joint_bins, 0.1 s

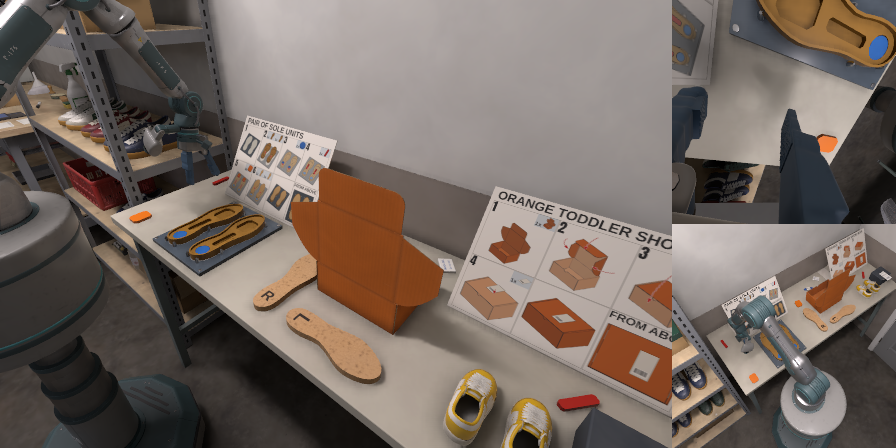R joints 9 45 103 -1 42 -83, 529 -81 105, -18 2 -98, -95 27 18, 84. Torso joints 303. Base. Camera -268 -917 613, 78 31 -54, 37 -93 1

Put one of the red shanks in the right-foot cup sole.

122 136 112 130 134 131 237 128 128 128 128
